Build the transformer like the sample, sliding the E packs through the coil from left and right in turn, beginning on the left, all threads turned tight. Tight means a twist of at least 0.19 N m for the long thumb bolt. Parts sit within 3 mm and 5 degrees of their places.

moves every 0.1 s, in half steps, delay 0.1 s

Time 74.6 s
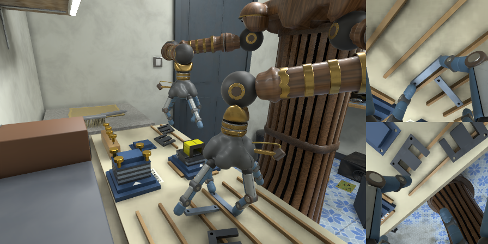C518 R502567473500600500588500548089t500446679i646500657m500554679r354500657e486490576 L530586365495600498551500414075t500547679i636500666m500452679r365500666e631491337

Li492500505r508500505
Li492500505
L500496502i492500505r507500504
L500494502i491500505
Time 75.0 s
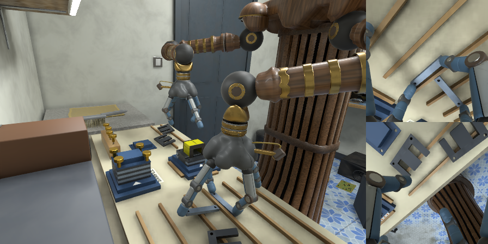C518 R502567473500600500588500548089t500446679i646500657m500554679r354500657e486490576 L530586365495600498551500414075t500547679i626500671m500452679r373500672e631491337

L500490502
L502488502i491500504r504500502
L501484504
L500478512500510500500
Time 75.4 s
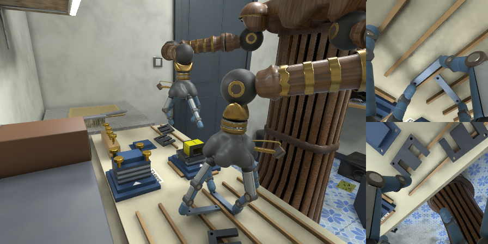C518 R502567473500600500588500548089t500446679i646500657m500554679r354500657e486490576 L530584365496600498551500414075t500547679i618500676m500452679r378500675e631490336

L495472526500526500500r503500501e482480501
L486462550500554500500e465470503
L479452575500578498500i499500501r503500501e450464507
L475452587498588498500r503500501e437468512
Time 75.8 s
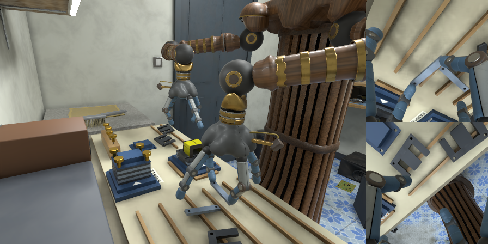C518 R502567473500600500588500548089t500446679i646500657m500554679r354500657e486490576 L527576375496600500514500401075t500547679i616500676m500452679r382500676e625483337

L474460591498592500500e434476516
L475470589500594500500e435486518
L477480587502594498500e433492522
L476490585502590500500e434498524
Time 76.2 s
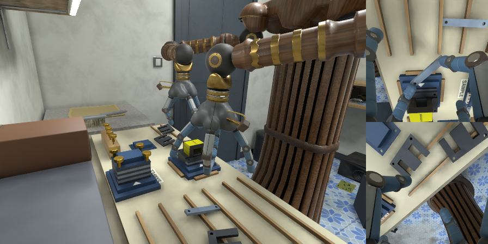C518 R502567473500600500588500548089t500446679i646500657m500554679r354500657e486490576 L522570392497600502453500412075t500547679i615500677m500452679r384500677e611478340

L477498579502584502500e438502525
L485506556502560502500
L494512531502532500500
L499506514502514500500
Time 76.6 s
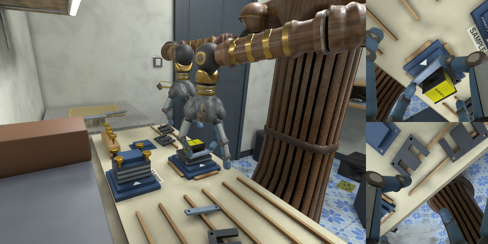C518 R502567473500600500588500548089t500446679i646500657m500554679r354500657e486490576 L517571406498600504414500448075t500547679i615500677m500452679r385500677e602479344

hold
hold
hold
hold
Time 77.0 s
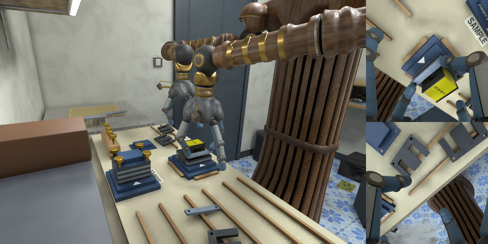C518 R502567473500600500588500548089t500446679i646500657m500554679r354500657e486490576 L517571407498600504413500452075t500547679i615500677m500452679r385500677e602480344

hold
L502500498
hold
hold
hold
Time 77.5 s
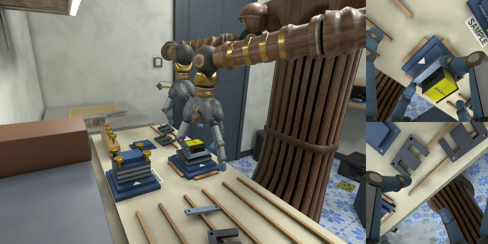C518 R502567473500600500588500548089t500446679i646500657m500554679r354500657e486490576 L517572407498600505413500451075t500547679i615500677m500452679r385500677e602480344

L501502506
L500508508500500502500
L500510508
L500508508i501500500
L501504506t500493497i508500496m500512496r492500496
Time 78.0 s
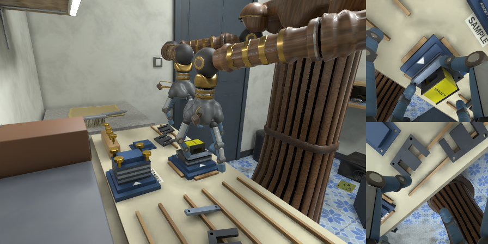C518 R502567473500600500588500548089t500446679i646500657m500554679r354500657e486490576 L517573408497600504413500451075t500547679i615500677m500452679r385500677e601481345

Lt500501499i519500489m500502498r480500489
Lt500506500i522500486m500495500r478500487
L502498500t500507501i519500487m500493501r480500486
Li513500491r486500489
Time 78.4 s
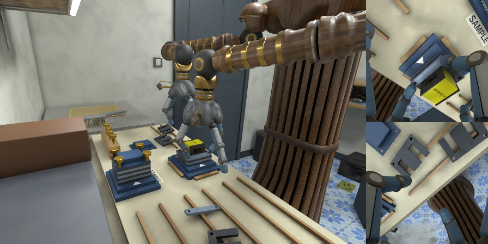C518 R502567473500600500588500548089t500446679i646500657m500554679r354500657e486490576 L517574409497600504413500451080t500550678i635500666m500451678r365500666e601481345

Lt500502500i508500494
Li505500496m500499500
Li502500498
hold
hold
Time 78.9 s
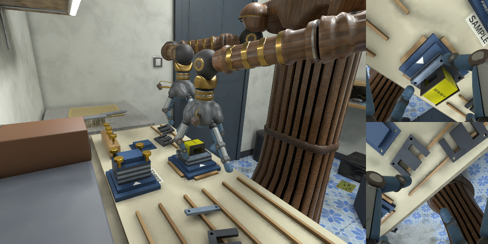C518 R502567473500600500588500548089t500446679i646500657m500554679r354500657e486490576 L517574409497600504413500451088t500554679i646500658m500446679r354500657e601481345

L503488493500496500500
L504480478500490498500
L505486442500478498500e525488488
L508498408501466496500
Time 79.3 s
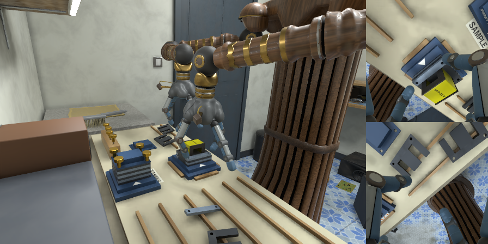C518 R502567473500600500588500548089t500446679i646500657m500554679r354500657e486491576 L517572402498600504417501444088t500554679i646500657m500446679r354500657e604479343

L511504388503458494500
L510506382503456494500e546508484
L511506380501454496500e543502486
L510504382499454496500e532502490
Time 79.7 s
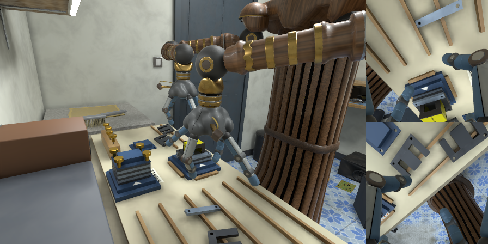C518 R502567473500600500588500548089t500446679i646500657m500554679r354500657e486490576 L519573377500600506441505420088t500554679i646500657m500446679r354500657e616480339

L510506382499454494500e526506493
L509504380499454494500e519504496
L510506382499454494500e511508498
L510504382499456494500e502510500
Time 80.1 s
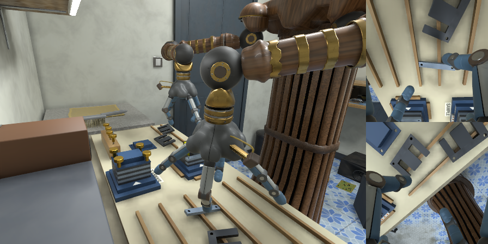C518 R502567473500600500588500548089t500446679i646500657m500554679r354500657e486490576 L522575350503600507473508404088t500554679i646500657m500446679r354500657e622481337

L509504388499458494500e493508503
L509504400497462495500e485506503
L507512434496474497500
L502516468496486499500
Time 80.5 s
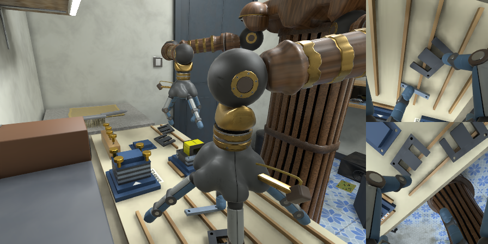C518 R502567473500600500588500548089t500446679i646500657m500554679r354500657e486490576 L524577328504600509501509400088t500554679i646500657m500446679r354500657e622483337

L500510490
L502502502498500500500
hold
hold
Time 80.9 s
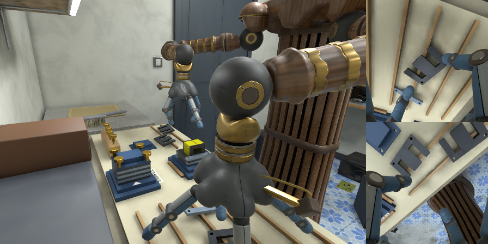C518 R502567473500600500588500548089t500446679i646500657m500554679r354500657e486490576 L524578327505600508503508400088t500554679i646500657m500446679r354500657e622484338

hold
L500498502
L500504502
L499516504
L501522504
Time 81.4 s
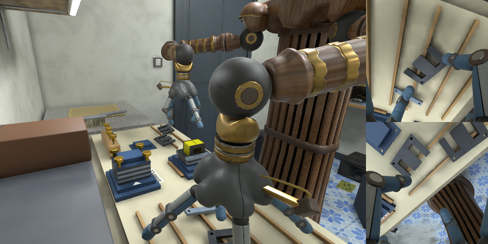C518 R502567473500600500588500548089t500446679i646500657m500554679r354500657e486490576 L524580327505600508503508400088t500554679i646500657m500446679r354500657e621485338

L502522502500500500500
L502516502
hold
hold
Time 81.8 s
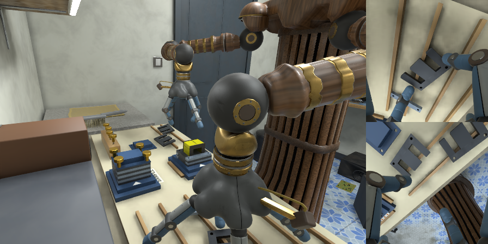C518 R502567473500600500588500548089t500446679i646500657m500554679r354500657e486490576 L524584327505600508503508400088t500554679i646500657m500446679r354500657e621488338

Lt500498500m500504499
L502498502t500492500m500509499
Lt500489500m500512500
Lt500489500m500511500
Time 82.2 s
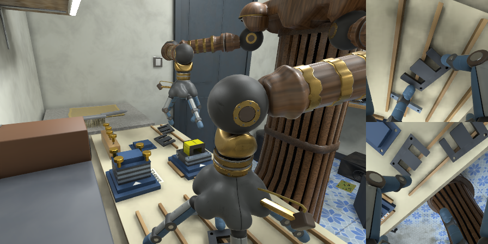C518 R502567473500600500588500548089t500446679i646500657m500554679r354500657e486490576 L523584327505600508503508400076t500547679i646500657m500451679r354500657e621488338

Lt500493497i497500503m500514495r503500503
Lt500482492i493500506m500529487r507500506
Lt500473486i493500506m500541478
Li492500506r508500506
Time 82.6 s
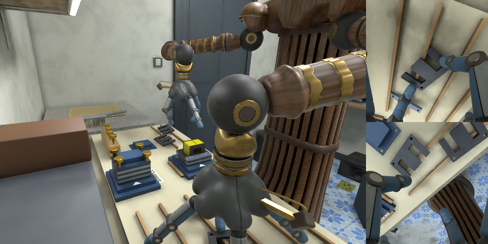C518 R502567473500600500588500548089t500446679i646500657m500554679r354500657e486490576 L523584327505600508503508400075t500547679i641500662m500453679r359500662e621488338

Li492500506m500540480r508500506
Lt500473488i492500506r508500506
Li492500505r508500505
Li492500505r508500505
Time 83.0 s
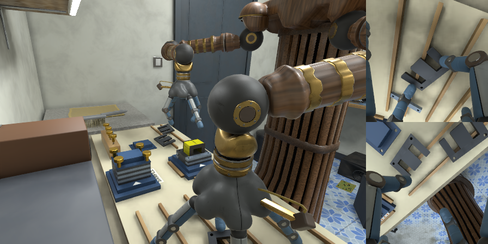C518 R502567473500600500588500548089t500446679i646500657m500554679r354500657e486490576 L524584327505600509503508400075t500547678i631500669m500453679r369500669e621488338

L500498502i492500505r508500505
L500496502i492500505r508500505
L502494502i493500504r508500504
L502490502
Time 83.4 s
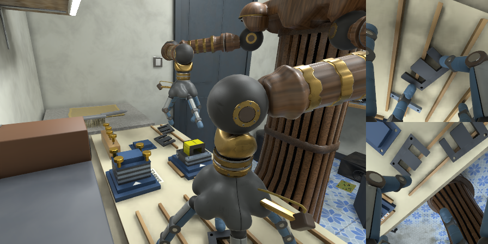C518 R502567473500600500588500548089t500446679i646500657m500554679r354500657e486490576 L523584327505600508503508400075t500547678i622500675m500453679r378500675e621488338

L502484502e492488500
L501478504i498500501r504500501
L500470508500496500500
L501462518498488500500
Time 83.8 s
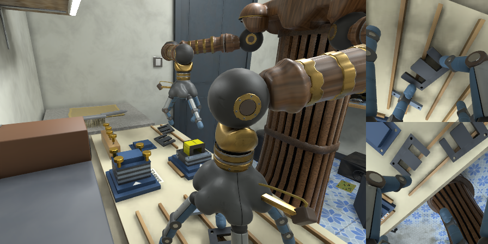C518 R502567473500600500588500548089t500446679i646500657m500554679r354500657e486490576 L523580327504600508504508400075t500547678i619500676m500453679r384500677e621485338

L500458545496466497500
L499454571493446497500e496468499
L496450585493438497500e492462500
L496450587493438497500e483464503
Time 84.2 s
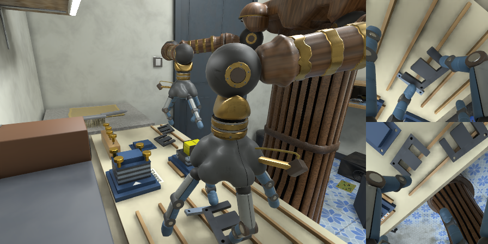C518 R502567473500600500588500548089t500446679i646500657m500554679r354500657e486490576 L523571340504600505539503408075t500547678i619500676m500453679r385500677e623477337

L498454585493438497500e481472504
L498456585493436497500e478472506
L498462585494434497500e470474508
L498468587494436499500e468476510
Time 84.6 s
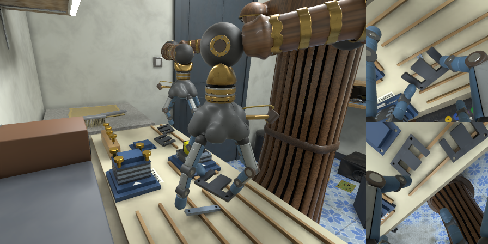C518 R502567473500600500588500548089t500446679i646500657m500554679r354500657e486490576 L522562358505600500578497438075t500547678i619500676m500453679r385500677e620470338

L496474587494436501500e465476512
L498480587494434501500e459484514
L498482587492434500500e452486517
L497490589494434501500e450490519
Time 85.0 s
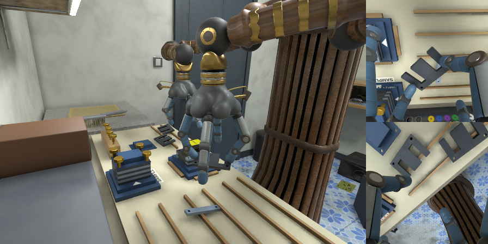C518 R502567473500600500588500548089t500446679i646500657m500554679r354500657e486490576 L521558377505600496598495483075t500547678i619500676m500453679r385500677e612465340

L498494587493434503500
L498500585493434503500
L500506586493434505500
L499514579493440505500e444504526
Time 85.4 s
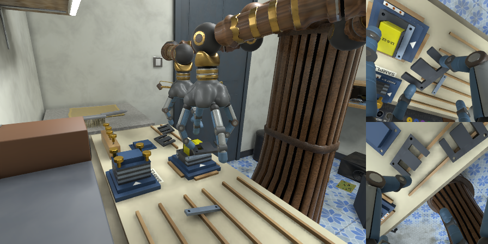C518 R502567473500600500588500548089t500446679i646500657m500554679r354500657e486490576 L520559396505600492594498534075t500547678i619500676m500453679r385500677e602464345

L499536549496464501500
L501554516500488500500
L502550500
L504534499
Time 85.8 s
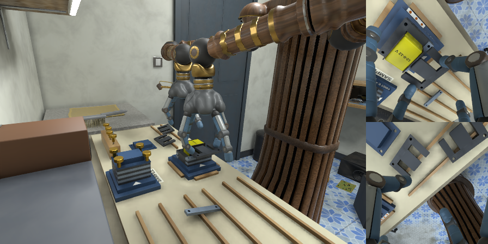C518 R502567473500600500588500548089t500446679i646500657m500554679r354500657e486490576 L520570402506599491587499549075t500547678i619500676m500453679r385500677e596469347

L504514501
hold
hold
L499498504498500502500
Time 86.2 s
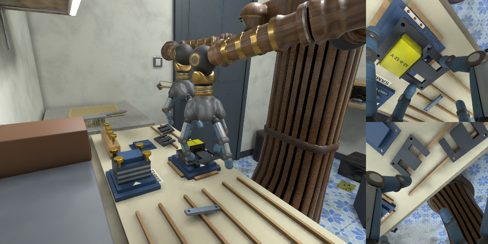C518 R502567473500600500588500548089t500446679i646500657m500554679r354500657e486490576 L520571402505599491587499549075t500547678i619500676m500453679r385500677e596471347

L497500507497500504500
L490500519e482498509
L486498530
L483496537
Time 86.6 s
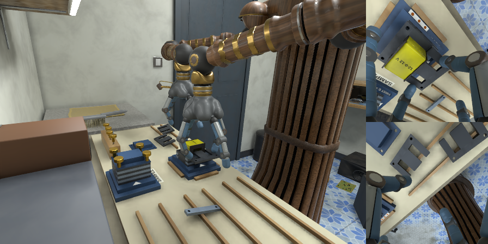C518 R502567473500600500588500548089t500446679i646500657m500554679r354500657e486489576 L517572406504599490587501549075t500547678i619500676m500453679r385500677e592470349

L482498539
L483498535
L486504528r499500500
L493502515t500481492i507500496m500530486r492500496
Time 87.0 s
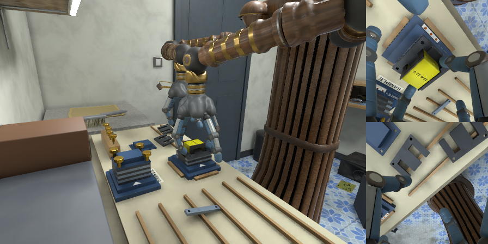C518 R502567473500600500588500548089t500446679i646500657m500554679r354500657e486489576 L514572413504599490587501549075t500547678i619500676m500453679r385500677e586473353

L499498504t500495498i519500488m500510496r480500489
Lt500505500i519500488m500495499r476500486
Lt500507501i516500489m499493500r479500486
Lt500507501i512500490m499491501r487500490
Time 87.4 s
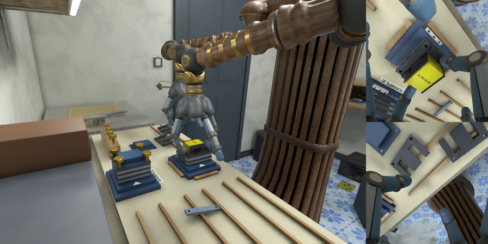C518 R502567473500600500588500548089t500446679i646500657m500554679r354500657e486489576 L513572413504599490587501549081t500551678i638500664m500451678r359500662e585473353

Lt500503501m500495501
Lm500499500r496500496
Lr498500498
hold
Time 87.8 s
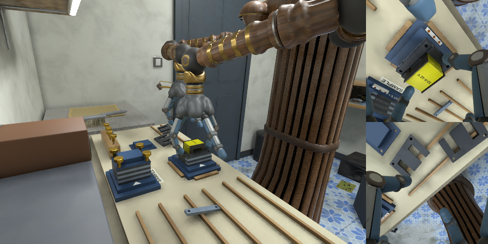C518 R502567473500600500588500548089t500446679i646500657m500554679r354500657e486489576 L513572413504599490587501549088t500554679i646500657m500446679r356500660e585473353

Lr497500497
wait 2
L507488497500494500500
L515478487502484502500
L533482464501462504500
L550492442501438506500t500496499m500502500r498500498e569502458
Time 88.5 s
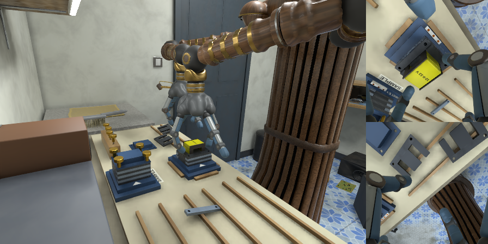C518 R502567473500600500588500548089t500446679i646500657m500554679r354500657e486489576 L515569411504600491582502557088t500554679i646500657m500446679r356500660e591472350

L553498427503428507500t500491499m500508500e578504454
L546502421503426507500t500487500m500512500e581508461
L530506420503430505500t500489500m500512500e569512470
L512504419501434504500t500489500m500512500
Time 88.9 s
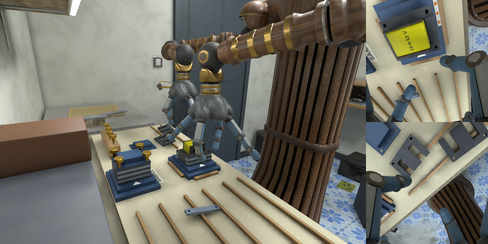C518 R502567473500600500588500548089t500446679i646500657m500554679r354500657e486489576 L525569395502600495540504591069t500543679i646500657m500455679r357500661e609473341

L499508418501440504500t500488500m500512500
L489508420502448502500t500488500m500512500
L482508425502454502500t500488500m500512500e513514496
L476508432500458502500t500488500m500512500e504510499
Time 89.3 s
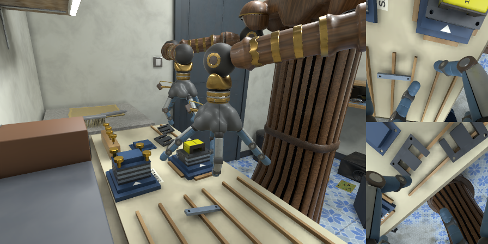C518 R502567473500600500588500548089t500446679i646500657m500554679r354500657e486489576 L524572377502600498497502600040t500529679i646500657m500469679r357500661e617476339

L477508439500462502500t500490500m500513500e498514502
L480508445500468502500t500493497i498500502m500511495r498500498e493516503
L481508450500470502500t500498500i500500501m500503499r497500497e493516503
L484510456500474502500t500498499m500504498e493516503
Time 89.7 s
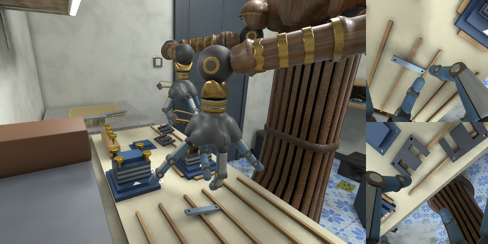C518 R502567473500600500588500548089t500446679i646500657m500554679r354500657e486489576 L519574363502600499469501595014t500517677i645500658m500483677r358500661e617479339

L490510469500482502500t500488494i495500504m500516492r499500499e493512503
L495512485500490502500t500500501i500500499m500499502r496500496e493510503
L497510493500494502500t500498499i502500498m500502499r496500497
L499508496t500492496i502500498m500511493r499500499
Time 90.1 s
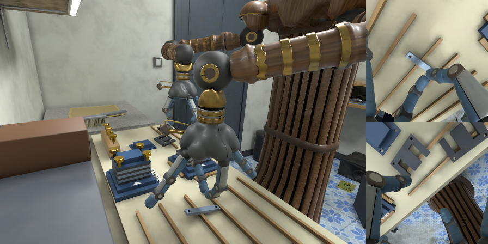C518 R502567473500600500588500548089t500446679i646500657m500554679r354500657e486489576 L517577357501600500457500590004t500512676i640500663m500489676r359500662e617481339

L500508498498498500500t500504502i508500493m500496503r495500496
L500508500t500507504i505500496r497500497
hold
Li502500498
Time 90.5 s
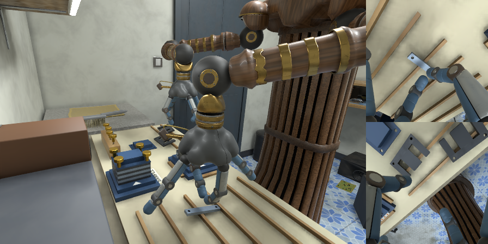C518 R502567473500600500588500548089t500446679i646500657m500554679r354500657e486489576 L517579356501600499456501590011t500516678i644500659m500485678r355500658e616482339

hold
hold
hold
L502512502
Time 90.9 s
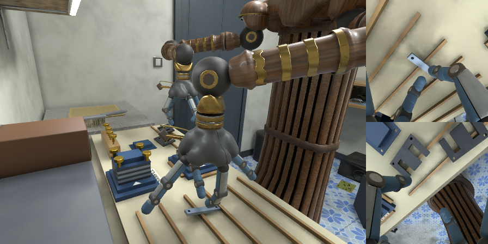C518 R502567473500600500588500548089t500446679i646500657m500554679r354500657e486489576 L517579356501600499456501590014t500517679i646500658m500484679r354500658e616482339

L500524502
L500526502
L502520502
L502512502500502502500
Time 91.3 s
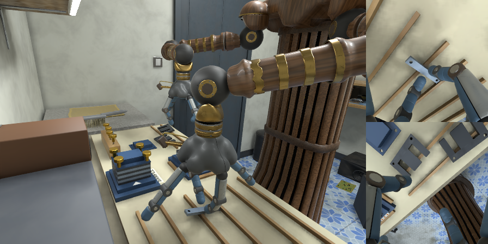C518 R502567473500600500588500548089t500446679i646500657m500554679r354500657e486489576 L517585356501600499456501590014t500517679i646500658m500484679r354500658e616486340

hold
hold
Lt500497500m500503500
Lt500494500m500506500
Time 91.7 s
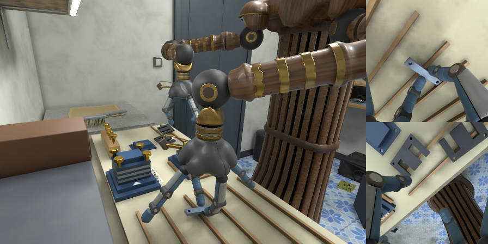C518 R502567473500600500588500548089t500446679i646500657m500554679r354500657e486489576 L516585356500600499457501590012t500515679i646500658m500484680r354500658e616486340

Lm500501500
Lt500498499m500503498
Lt500495496i497500502m500510494r502500502
Lt500494496i495500504m500512494r505500504
Li495500504r506500505
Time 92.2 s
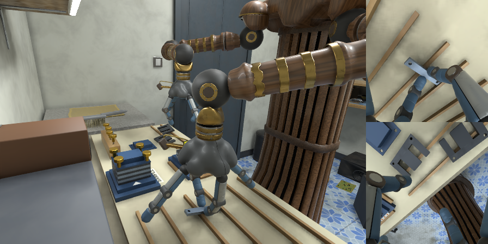C518 R502567473500600500588500548089t500446679i646500657m500554679r354500657e486489576 L516585356500600499457501590007t500512678i644500659m500486679r355500658e616486340

Li496500503m501508496
Lt500498499i497500503m501506497r503500503
Lt500498499i497500503m501507496r503500503
Lt500497499i497500503m501508496r504500503
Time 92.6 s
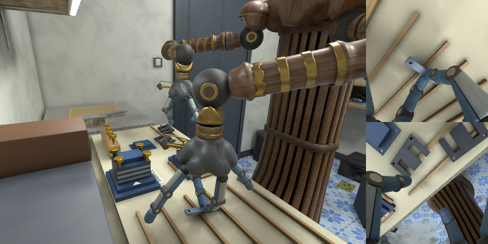C518 R502567473500600500588500548089t500446679i646500657m500554679r354500657e486489576 L517585356500600499457501590000t500508676i640500663m499491677r360500663e616486340

L502498502t500496498m501509495r501500500
L502496502t500495497i499500500m501511494
L500492502i501500499m500512493r502500502
L500486502t500494496i500500499m500513492r504500503
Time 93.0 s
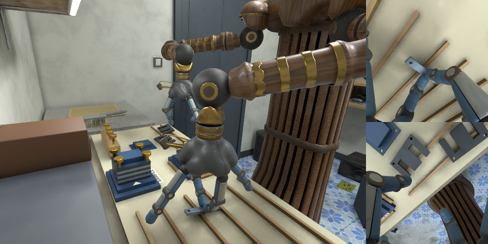C518 R502567473500600500588500548089t500446679i646500657m500554679r354500657e486489576 L517584356500600499457501590000t500509677i636500665m500491677r362500664e616486339

L503482505t500492495i496500503m500513492r505500504
L507478516501496496500t500491495i495500504m500514491r501500500
L510476524503492493500t500490494i495500503m500515490r501500501
L512486531506492491500i497500502m500516490r502500501
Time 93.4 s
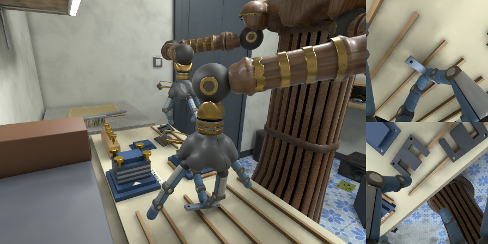C518 R502567473500600500588500548089t500446679i646500657m500554679r354500657e486489576 L517581358502600500455501589000t500509677i634500667m501492677r366500667e616484339

L512498531508494491500t500489493i498500501m498517489r504500502
L510504520505496493500t500488492i498500501r502500501
Lt500489493i497500502m498516489r503500502
Lt500502502i515500488m498496503r485500488
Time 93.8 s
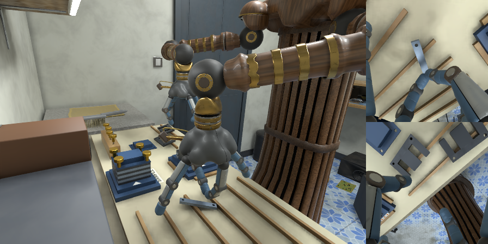C518 R502567473500600500588500548089t500446679i646500657m500554679r354500657e486489576 L519580362507600504452500587000t500508676i630500669m502494675r369500669e614485340

Lt500500502m498499503
Lt500498502
L502504502t500497500m499502500
L502508502t500488492i499500501m499517489r501500501
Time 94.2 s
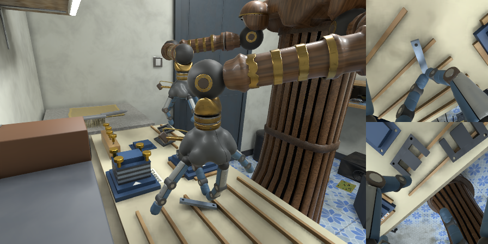C518 R502567473500600500588500548089t500446679i646500657m500554679r354500657e486489576 L519581362507600504452500587000t500508680i645500658m501491679r355500658e614485340

L502510502t500483489i494500505m499524484r505500505
Lt500491495i492500506m499514492r508500506
Lt500498499i492500506m499504498r508500506
Lt500499499i492500506m499503499r508500506
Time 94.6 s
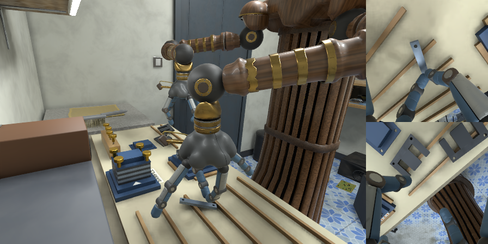C518 R502567473500600500588500548089t500446679i646500657m500554679r354500657e486489576 L519582362507600504452500587000t500507678i639500663m501493678r361500663e614486340

L504496501500506502500t500500499i496500503m499501499r503500503
L505496497499518504500t500506500i503500498m499494500r497500498
L508496491499538506500t500513500i510500493m499487500r490500493
L513500486498560510500t500513500i512500491m500485501r489500492e520496494
